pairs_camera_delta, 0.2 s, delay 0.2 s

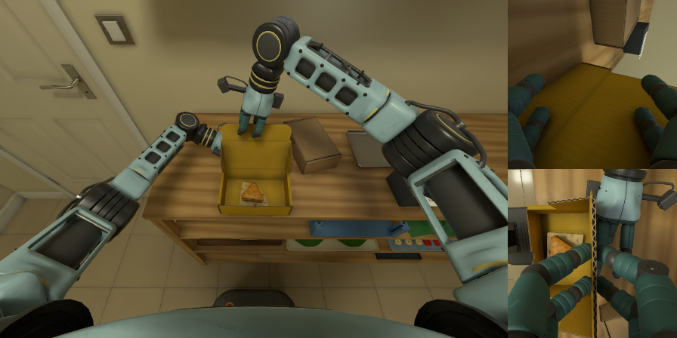R -16 -101 524, -25 56 79, 3 -81 58, 0, tips 19 -5 131, 19 7 131, -19 7 130, -19 -6 130. L -8 -38 654, 88 39 27, 45 -51 -73, 89, tips 18 53 131, 19 -52 131, -19 -52 131, -19 52 131. Base. Head 0 54. Camera 1462, 0 -58 -82

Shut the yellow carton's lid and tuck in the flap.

R: position x=+0 y=+8 z=-4 rotation rx=+9.3 ry=-0.3 rz=-0.5 thumb thumb_x=+0 thumb_y=+21 thumb_z=-13 index index_x=+0 index_y=-31 index_z=-22 middle middle_x=+0 middle_y=-30 middle_z=-21 ring ring_x=+0 ring_y=+27 ring_z=-17 | L: position x=+0 y=+1 z=+0 rotation rx=+0.3 ry=+0.1 rz=+0.2 grip=+1 thumb thumb_x=+0 thumb_y=-1 thumb_z=+0 index index_x=+0 index_y=+0 index_z=+0 middle middle_x=+0 middle_y=+0 middle_z=+0 ring ring_x=+0 ring_y=+2 ring_z=+0 | base forward=+0 left=+0 turn_left=+0.0
